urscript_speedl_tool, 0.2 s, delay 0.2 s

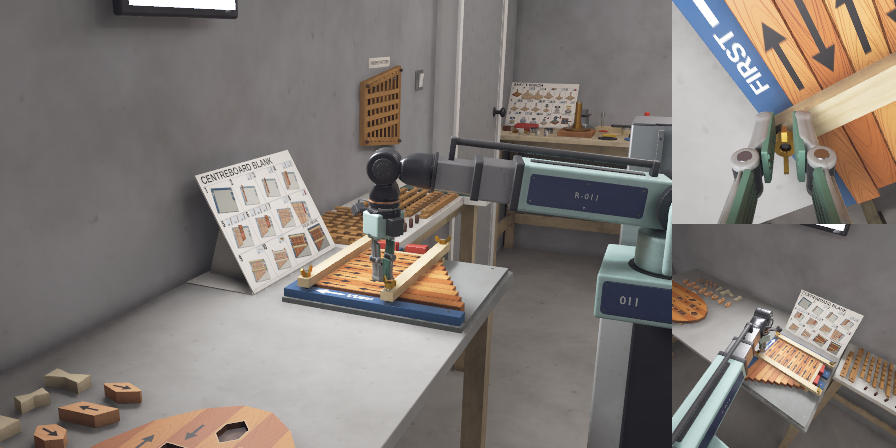R 98 490 1449, 0 100 0, 81 1 58, 13. Base. Camera 1440, 0 26 97, 100 0 0

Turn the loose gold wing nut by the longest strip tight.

speedl(in_tool([-0.031, -0.021, -0.009, 0.00, 0.00, 0.66]), a=5)
rq_move(220)
set_base([0.000, 0.000, 0.00])
